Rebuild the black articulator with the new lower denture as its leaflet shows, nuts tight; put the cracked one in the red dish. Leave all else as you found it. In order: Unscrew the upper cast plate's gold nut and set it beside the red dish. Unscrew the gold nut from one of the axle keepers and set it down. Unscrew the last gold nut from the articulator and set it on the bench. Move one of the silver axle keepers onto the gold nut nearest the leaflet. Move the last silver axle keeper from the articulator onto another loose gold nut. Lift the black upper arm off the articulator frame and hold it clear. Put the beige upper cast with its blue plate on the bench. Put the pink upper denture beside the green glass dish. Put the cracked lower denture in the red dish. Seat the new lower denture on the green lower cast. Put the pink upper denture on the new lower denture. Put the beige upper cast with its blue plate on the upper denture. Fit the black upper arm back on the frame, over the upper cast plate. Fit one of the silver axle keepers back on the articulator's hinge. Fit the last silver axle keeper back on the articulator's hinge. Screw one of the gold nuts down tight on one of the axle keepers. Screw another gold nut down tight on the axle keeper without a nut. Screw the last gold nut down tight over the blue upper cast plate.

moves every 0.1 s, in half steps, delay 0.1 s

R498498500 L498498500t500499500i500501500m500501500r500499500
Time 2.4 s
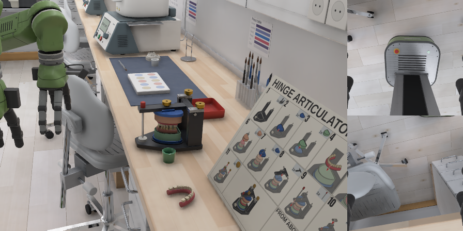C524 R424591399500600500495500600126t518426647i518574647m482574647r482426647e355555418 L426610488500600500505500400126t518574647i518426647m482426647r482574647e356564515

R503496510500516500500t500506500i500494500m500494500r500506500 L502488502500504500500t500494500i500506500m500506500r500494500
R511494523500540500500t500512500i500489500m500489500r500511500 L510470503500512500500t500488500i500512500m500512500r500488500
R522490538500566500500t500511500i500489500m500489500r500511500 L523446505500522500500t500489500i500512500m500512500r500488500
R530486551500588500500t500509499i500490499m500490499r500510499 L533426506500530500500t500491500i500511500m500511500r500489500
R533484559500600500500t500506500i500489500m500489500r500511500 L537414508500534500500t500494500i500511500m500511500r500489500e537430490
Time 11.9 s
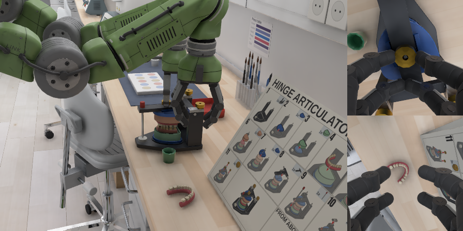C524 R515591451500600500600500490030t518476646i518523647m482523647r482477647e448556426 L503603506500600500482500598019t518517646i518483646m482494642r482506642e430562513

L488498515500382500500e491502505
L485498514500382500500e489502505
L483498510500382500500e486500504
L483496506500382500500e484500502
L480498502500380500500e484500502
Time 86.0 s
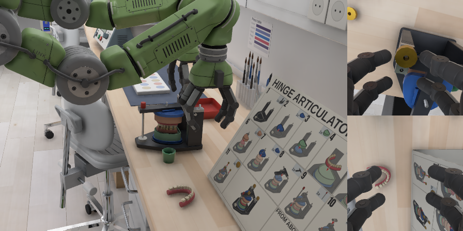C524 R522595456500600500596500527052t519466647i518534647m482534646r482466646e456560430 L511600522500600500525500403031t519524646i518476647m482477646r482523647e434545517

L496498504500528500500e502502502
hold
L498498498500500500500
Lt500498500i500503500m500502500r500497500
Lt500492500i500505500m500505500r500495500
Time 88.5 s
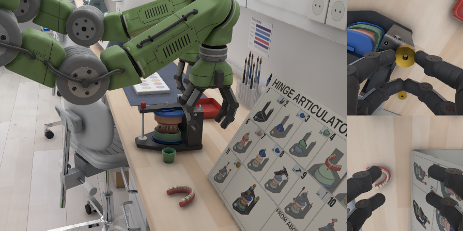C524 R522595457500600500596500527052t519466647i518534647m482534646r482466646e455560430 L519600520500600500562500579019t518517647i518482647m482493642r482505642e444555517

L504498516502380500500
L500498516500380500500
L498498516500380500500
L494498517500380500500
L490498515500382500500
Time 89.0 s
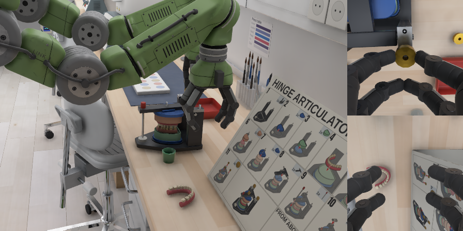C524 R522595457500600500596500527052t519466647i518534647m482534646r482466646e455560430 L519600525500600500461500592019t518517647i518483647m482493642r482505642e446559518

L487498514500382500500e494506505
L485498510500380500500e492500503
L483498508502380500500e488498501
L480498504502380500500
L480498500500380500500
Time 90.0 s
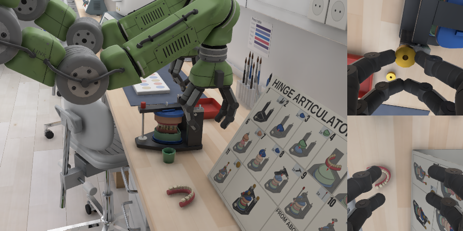C524 R522595456500600500596500527052t519466647i518534647m482534646r482466646e455560430 L513598527500600500409500459018t518517647i518483647m482493642r482505642e442563519

hold
L498498500
R498498504 L498496500
R497498525 L498484500
R496496549 L496476504
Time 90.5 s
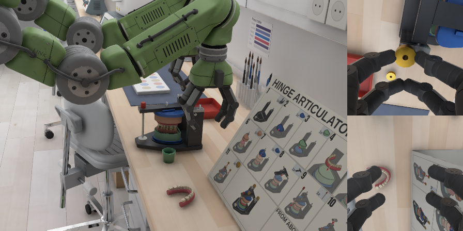C524 R522595458500600500596500527052t519466647i518534647m482534646r482466646e456560431 L514597527500600500409500459018t518517647i518483647m482493642r482505642e442562519

R495492581 L483490528500502500500e489482509
R494490603500498500500 L468514558e472492517
R491490618 L457540581500504500500e462504522
R491490616 L452560592500506500500e460518523
R493492597502498500500e518496536 L453568596500506500500e464526522
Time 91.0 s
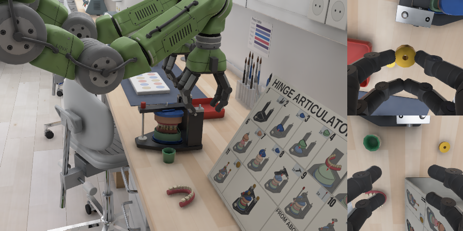C524 R521594483499600499596501528052t519466647i518534647m482534646r482466646e462558443 L506603542500600500408500461018t518517647i518483647m482493642r482505642e435561523

R494492571 L452570594500506500500
R496494537 L454576588502506500500i499520491
L458582575502506500500
L470578552502506500500i499520491
L481570530i499520491
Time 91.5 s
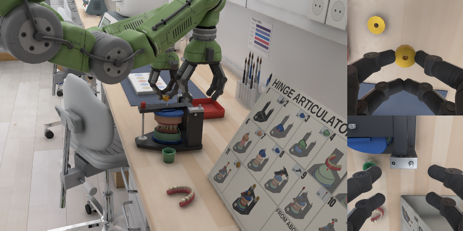C524 R521593493500600500596501528052t519466647i518534647m482534646r482466646e464557448 L496623563499600499406499466018t518517647i518483647m482493642r482505642e428568528

L491552513i499520491
L498530502502502498500i499520491
Re493468495 L500516498i499520491e498506498
R498498498 L498512496t500484494i499520492
Li499520492
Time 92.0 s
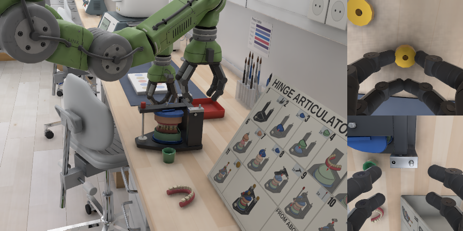C524 R521593493499600500596501528052t519466647i518534647m482534646r482466646e463553447 L495632565500600500405500468018t518517647i518483646m482493642r482505642e427571528

Li499520492
Li499521491
Li499521491
Lt500485494i499520492
Li498520492m500508497
L500498498i498520492r500493497
Li498520492
Lt500486494i498520492
Li498519492m500507497
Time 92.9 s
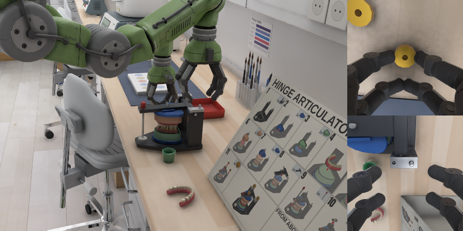C524 R521593493499600500596500528052t519466647i518534647m482534646r482466646e463553447 L495632565500600500405500468019t518517647i518482647m482493643r482505643e427571528

Li498519493r500494497
Li498518493
R498512496500498498500 Li498518493e504514502
R498534496500496498500 Li498519492
R496552496500494500500 Li498519492
R498548498 Li498520492
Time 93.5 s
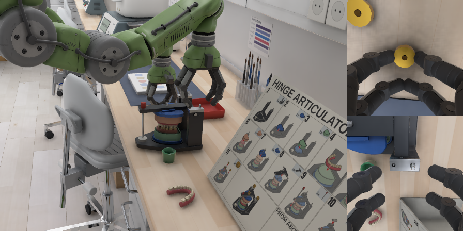C524 R521599493500600500595500531052t519466647i518534647m482534646r482466646e463557446 L495632565500600500405500468019t518516647i518482647m482493643r482505643e427573528

R496540498 Li498520492r500493497
R498518498 Li498520491m500508496
Li498520491
Li498520492
Lt500486494i498521492r500492496
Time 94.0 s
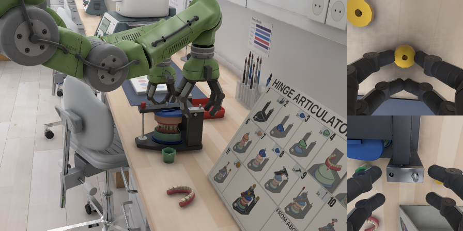C524 R520604493500600500595500531052t519466647i518534647m482534646r482466646e462560446 L495632565500600500405500468019t518516647i518482647m482493643r482505643e427573528

Rt500506499i500494499m500495500r500505500 Lt500493497i499511496m500504498r500496498
R498498498500498500500t500512499i500488499m500489500r500511500 L500498498500498500500t500501500i500501500m500501500r500499500
Rt500512500i500488500m500488500r500512500 Li500499500m500499500r500501500
R498498498500500500500t500510500i500489500m500489500r500511500 L498498498500500500500t500501500i500498500m500498500r500502500
Rt500503499i500494499m500497499r500503499 Lt500501500i500498500m500498500r500502500
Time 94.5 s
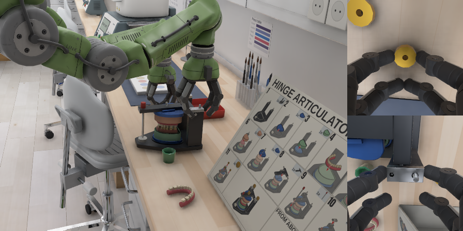C524 R520604493500600500595500532038t519474648i518528648m482522646r482478646e462560446 L495632565500600500406500467023t518518647i518480647m482491643r482506643e427573528

Rt500507497i500487496m500493497r500507497 Lt500502500i500498500m500497500r500503500
R500500498t500512495i500480493m500489495r500511495 Lt500508500i500492500m500488502r500514502
Ri500481494 Lt500513500i500487500m500481503r500521503
Rt500516495i500479493m500490497r500510497 L500492498t500512500i500487500m500480503r500522503
Rm500495499r500505499 L498480496i500493500r500515502
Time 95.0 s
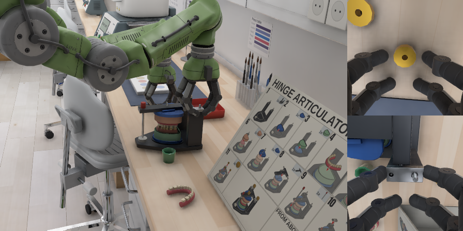C524 R520604493500600500595500532036t519474646i518527647m482510641r482490641e462560446 L495632565500600500406500467047t518531647i518468647m482474646r482525646e427573528

R498492498 L502462486500502500500m500492501r500508501
R498480498 L512444466m500496500r500504500
R498468496 L522430443500504500500
R498460496 L530422424500504500500
R517466490 L536418411500506502500
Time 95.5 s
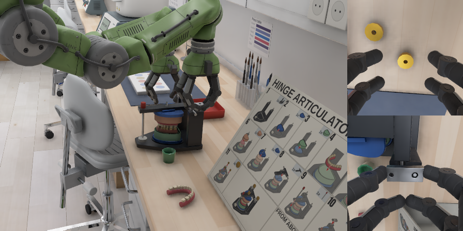C524 R520599493500600500595500532036t519474646i518527647m482508641r482492641e462558446 L499617555501600500405501470052t518533647i518466647m482466647r482534646e429570525

R552486478500502500500 L538418407500506502500
R583514466500504500500 L539418405
R598546461500506500500 L540422407498504500500
R588578464 L535430418498506500500
R565606472502504498500 L525444435
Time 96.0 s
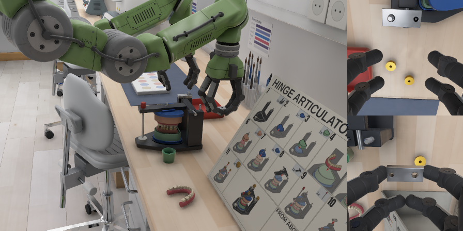C524 R540606486499600499596501529036t519474646i518527647m482508641r482492641e475556447 L509597532500600500403500474052t518533647i518466647m482466647r482534646e437561520

R534614482502506498500 L513462456
R511602493 L504480479
R498576498502502496500
R496548500e496512498 Le492464501
R496526500
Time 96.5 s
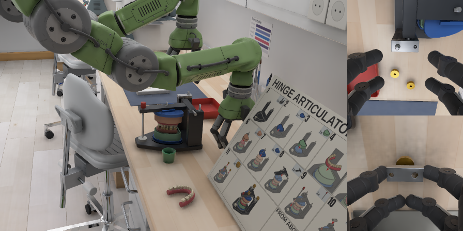C524 R544628484499600499597501526036t519474646i518527647m482508641r482492641e477560446 L511593526500600500403500475052t518533647i518466647m482466647r482534646e439555519

R498514500
R496510498
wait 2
R498500498
hold
L496500500
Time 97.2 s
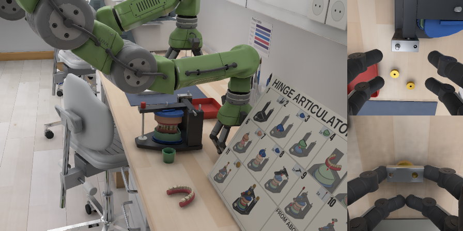C524 R544631484500600500597500526036t519474646i518527647m482508641r482492641e477560446 L511593526500600500403500475052t518533647i518466647m482466647r482534646e438553519

hold
hold
hold
Re502514500 L500522500
L500546500e500524500
L500556498e494522501
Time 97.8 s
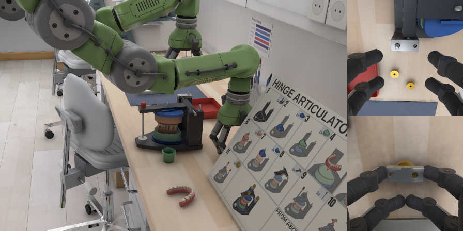C524 R544631484500600500597500526036t519474646i518527647m482508641r482492641e477563446 L511596527500600500403500475052t518533647i518466647m482466647r482534646e438556519

Re504494502 L500544498e496518498
L498528498
L498508498
hold
hold
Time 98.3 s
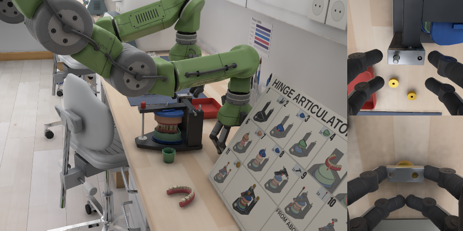C524 R544631484500600500597500526036t519474646i518527647m482508641r482492641e477562446 L511604527500600500403500474052t518533647i518466647m482466647r482534646e437559518

Rt500511497i500484495 Lt500496500i500504500m500503500r500497501
Rt500504499i500494499 Lt500491500i500509500m500509500r500492500
Rt500499500i500501500m500501500r500499500 Lt500487500i500513500m500512500r500488500
Rt500499500i500501500m500502500r500498500 Lt500489500i500513500m500512500r500488500
Rt500498500i500501500m500503500r500497500 Lt500497498i500505498m500502499r500498499
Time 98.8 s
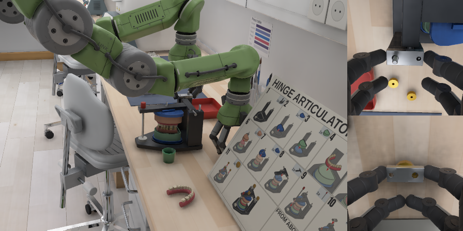C524 R544631484500600500597500526039t519473647i518528647m482508641r482492641e477562446 L511604526500600500403500475038t518526648i518472648m482475647r482525647e437559518

Rt500498500i500502500 Lt500492496i500512495m500506497r500494497
Rt500494500i500505500m500509502r500491502 Lt500487495i500519493m500511495r500489495
Rt500492500i500508500m500519504r500481504 Lt500485495i500520493m500513495r500487495
R498498500t500495500i500505500m500520504r500480504 Lt500486496m500509497r500491497
Rt499499500i500501500m500515503r500485503 L498496500i500519494m500503499r500497499
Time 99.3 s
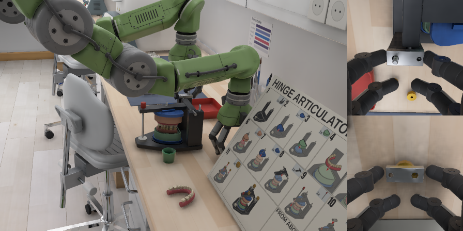C524 R544631484500600500597500526053t519466647i518534647m482521644r482479644e477562446 L512604527500600500403500475037t518526647i518473646m482489642r482512642e436559518

Rm500508502r500492502 L498486500
R498496498m500504501r500496501 L498474500
R498486498 L498464498
R496472500500498500500m500502500 L496462502
R487450506500482500500r500499500 L487478528
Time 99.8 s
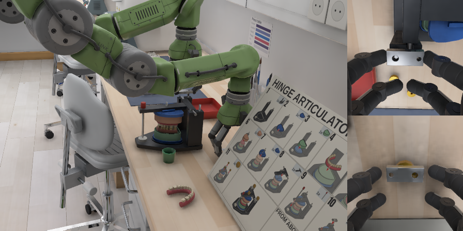C524 R544629484500600500597500526053t518466647i518534647m482533647r482467647e477562446 L512599527500600500403500475037t518526647i518473646m482490641r482510641e437556519

R473432511500462500500 L474506557
R452416522500446500500 L463534581
R437408529500438500500 L458552593
R426410537498436500500 L457560598
R420416537498436502500 L459564597
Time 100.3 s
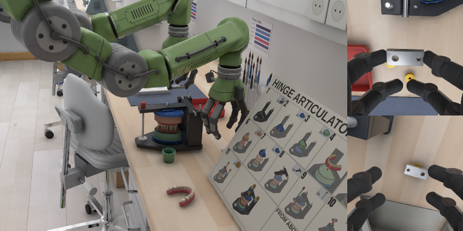C524 R534610489501600501579499562052t518466647i518534647m482534647r482466647e469562447 L504605544500600499403500474037t518526647i518473646m482490641r482510641e431560524

R412430538498436502500 L462570591
R402444537498436502500 L465576580
R391466531498430502500e472488503 L474574555e489518513
R384480523498424502500 L484568532
R379490518500420502500 L493550513
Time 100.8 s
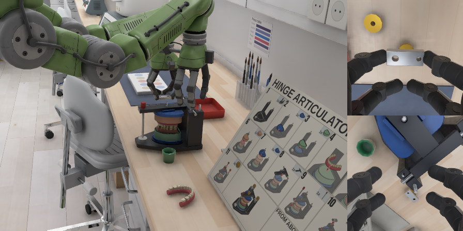C524 R510596498501600500531500595052t518466647i518534647m482534647r482466647e456560446 L496624564499600499403499475037t518526647i518473646m482490641r482510641e428566528

R383496515498422502500 L498530500
R405498511498436502500 L500516496
R430500506498452502500 L500510496
R460500503500472502500
Re491464491
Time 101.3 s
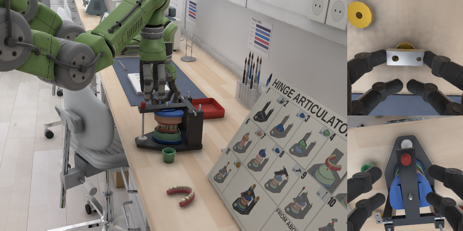C524 R486595501501600500476500597052t518466647i518534647m482534647r482466647e445559441 L495631565500600500403500474037t518526647i518473646m482490641r482510641e428568528

Re495464494
L500500498
Re497464494
L498498498
hold
R498502498t500503500i500497500m500497500r500503500
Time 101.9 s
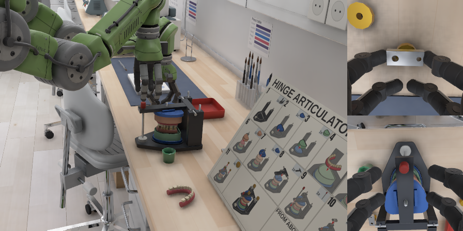C524 R486595501500600500475500597052t518466647i518534647m482534647r482466647e445559441 L496631565500600500403500475037t518526647i518473646m482490641r482510641e428568528

R498524498t500505500i500495500m500495500r500505500
R498546496t500505500i500495500e495518494
R498554496500498500500t500505500i500494500m500495500r500505500e495516491
R498546496t500502500i500498500m500498500r500501500e495512489
R498528496t500504499i500493498m500494499r500506499e497510492
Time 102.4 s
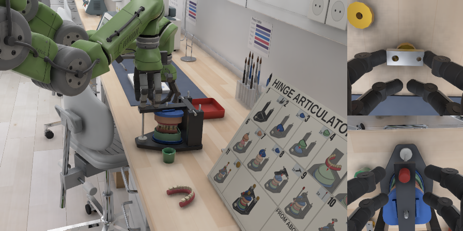C524 R486604501500600500474500597040t518472647i518528647m482529647r482472647e444562440 L496631565500600500403500474037t518526647i518473646m482490641r482510641e428567528

Rt500502500i500497500m500498500r500502500e500504496
Rt500504499i500494499m500495499r500505499
Rt500508498i500489497m500489497r500511497
Rt500502500i500498500m500498500r500502500
Rt500502501i500502501m500498501r500502501
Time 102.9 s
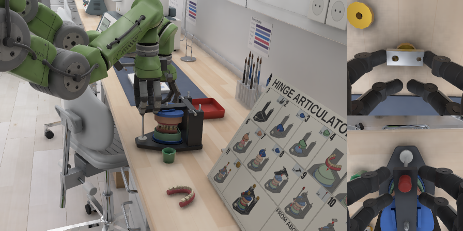C524 R485606501500600500474500597026t518479645i518521645m482521645r482480645e443563439 L496631565500600500403500474037t518526647i518473646m482490641r482510641e428568528

Rt500502500i500495499m500496500r500504500
Rt500514495i500479492m500479492r500520492
Rt500523489i500466483m500467483r500533483
Rt500524488i500464480m500464480r500535480
Ri500465482m500465482r500535482
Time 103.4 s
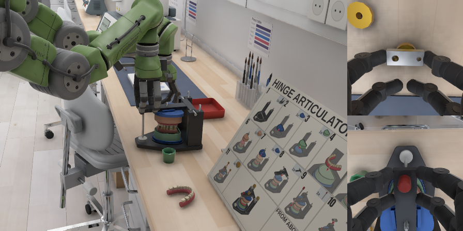C524 R485606501500600500474500597022t518481645i518519645m482519645r482481645e443563439 L496631565500600500403500474037t518526647i518473646m482490641r482510641e428568528

R500490498r500534482
R500480498
R498474498500500500500
R498472498
R500474498
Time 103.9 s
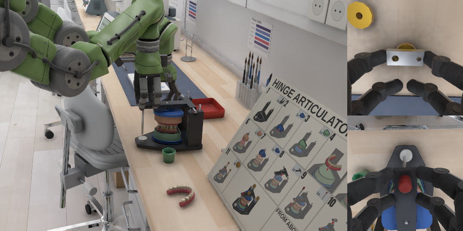C524 R485602501500600500474500597021t518482645i518519645m482519645r482482645e444561440 L496631565500600500403500474037t518526647i518473646m482490641r482510641e428568528

R500474498
R498474498
R498474498e500478502 Le502502500
R498482498
hold
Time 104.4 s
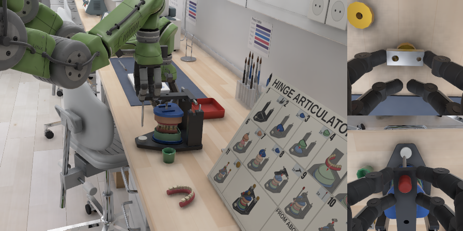C524 R486596501500600500474500597021t518482645i518519645m482519645r482482645e444556440 L496631565500600500403500474037t518526647i518473646m482490641r482510641e428568528

hold
hold
R505490471500518498500e494492483 Lt500489497i500514496e502502500
R512484444500538498500 Lt500496499i500505499
R524482415500566498500 Lt500501500i500499500
R537484397500588500500 Li500499500m500498500r500502500
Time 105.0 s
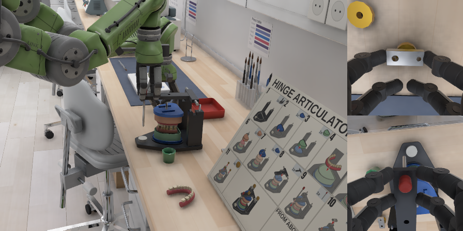C524 R487595494500600500491500600021t518482645i518519645m482519645r482482645e442556435 L496631565500600500403500474038t518526647i518472647m482490641r482510641e428568528

R550490392500602500500 Lt500502500i500499500m500497500r500503500
R558498395500604498500 Lt500503500i500498500m500497500r500503500
R567506398498600498500t501522490i500465482m500465481 L500488498t500506500i500495500m500491502r500509502
R569506402498590498500 L500474496t500510500i500490500m500480504r500520504
R569506402498578498500 L497452476t500514500i500486500m500474505r500526505
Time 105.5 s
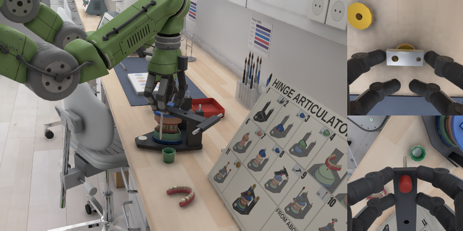C524 R502594468500600501570500571021t518482645i518519645m482519645r482482645e442559427 L496629565500600500403500474048t518532647i518468647m482484642r482516642e428568528

R567504398498568498500 L497434452t500517500i500483500m500473503r500527503
R558504391498552498500 L497424422i500487500m500480501r500520501
R547502386498536498500 L497424400500498502500t500506500i500493500m500488500r500512500
R539500383498520498500 L495428388m500494500r500506500
R535500381 L495430386
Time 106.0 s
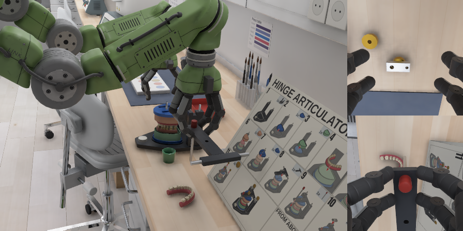C524 R517596441500600501595500531021t519482645i518519645m482519645r482482645e448561423 L495612548500600501404500474084t518550647i518450647m482452647r482548647e423564521

R531498382498504498500 L497434384498498500500
R529498382 L501442383m500499500
R531498382498502498500 L510468380
R531500382498502498500 L519492381498498502500
R531500382 L520510397
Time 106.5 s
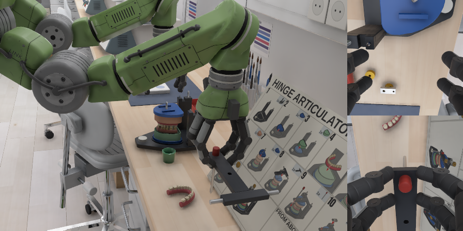C524 R525596411500600501596500528021t519482645i518519645m482519645r482482645e454560417 L497600518500600501404501473084t518550647i518450647m482450647r482549647e424561515

R529498386498502498500 L515512424498498500500
R523496403496502498500 L507508457
R516496426496502498500
R508496461
R501494488
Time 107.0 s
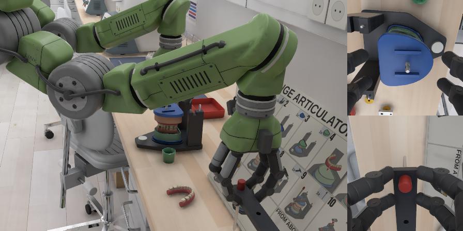C524 R532597386500600501597500526021t519482645i518519645m482519645r482482645e462558409 L500601504500600501404500471084t518550647i518450647m482450647r482549647e427563512

hold
Re490452503 Le498484500
hold
Re493452505
hold
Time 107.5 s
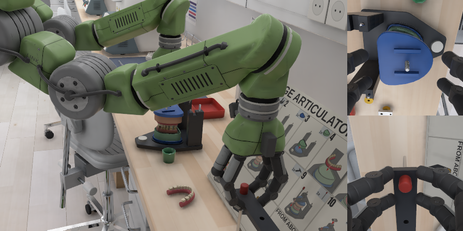C524 R532597386500600500597500526021t519482645i518519645m482519645r482482645e462558409 L500602505500600500404500471084t518550647i518450647m482450647r482549647e426561513

hold
Rt499522490i501465482m501465480r501534482
R496496504
R497496506 L496500504
Re491452505
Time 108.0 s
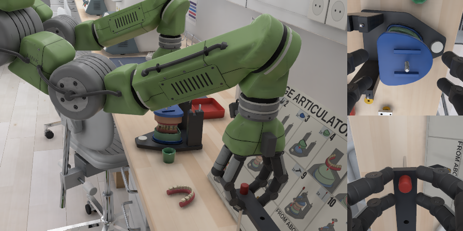C524 R532596386500600500597500526021t518482645i518519645m482519645r482482645e462558409 L500602505500600500404500472084t518550647i518450647m482450647r482549647e426561513

hold
L498498502
hold
L498510502
L498532502
L498550502
L498554502
